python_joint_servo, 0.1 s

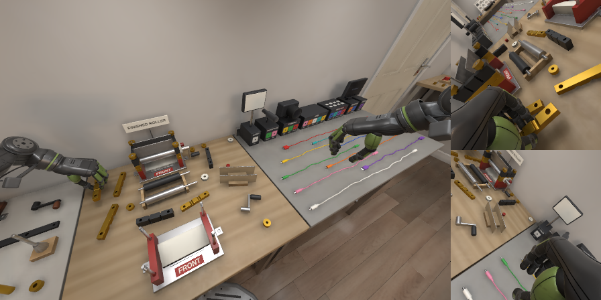R joints 119 74 -106 104 114 -66 -23, 453 -306 237, 1 0 -100, 64 77 0, 30, tips 15 24 124, 21 69 125, 4 69 125, -12 69 122, -28 71 109. L joints 71 81 -82 69 129 -75 -90, 408 514 54, 0 1 -100, -38 92 0, 13, tips 16 -31 124, 21 -60 126, 4 -59 125, -12 -56 122, -27 -55 109. Torso joints 430. Base. Camera 105 8 546, 74 6 -67, 8 -100 0
right.servo_j([2.084, 1.299, -1.843, 1.808, 1.988, -1.145, -0.396])
right.gripper.move(0.030)
right.move_thumb(0.015, 0.024, 0.124)
right.move_index(0.021, 0.069, 0.125)
right.move_middle(0.004, 0.069, 0.125)
right.move_ring(-0.012, 0.069, 0.122)
right.move_little(-0.028, 0.071, 0.109)
left.servo_j([1.237, 1.419, -1.439, 1.199, 2.253, -1.303, -1.565])
left.gripper.move(0.013)
left.move_thumb(0.016, -0.031, 0.124)
left.move_index(0.021, -0.060, 0.126)
left.move_middle(0.004, -0.059, 0.125)
left.move_ring(-0.012, -0.056, 0.122)
left.move_little(-0.027, -0.055, 0.109)
torso.move(0.430)
base.move(0.000, 0.000, 0.000)

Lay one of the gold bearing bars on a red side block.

right.servo_j([2.083, 1.299, -1.843, 1.808, 1.988, -1.144, -0.397])
left.servo_j([1.241, 1.482, -1.416, 1.434, 2.206, -1.249, -1.457])
left.gripper.move(0.000)
left.move_thumb(0.016, -0.049, 0.119)
left.move_index(0.021, -0.049, 0.122)
left.move_middle(0.004, -0.055, 0.123)
left.move_ring(-0.013, -0.054, 0.121)
